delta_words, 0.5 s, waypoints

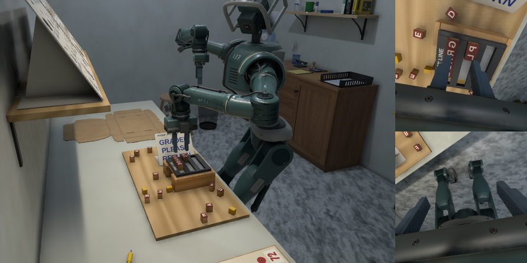R 9 338 1452, 0 100 0, -7 0 100, 110. L -56 501 1042, 0 100 -1, 93 0 36, 32. Base. Camera 628, 0 39 92, 100 -1 0

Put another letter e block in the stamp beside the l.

R right 0 L left 84 down 27 near 24 cw 4
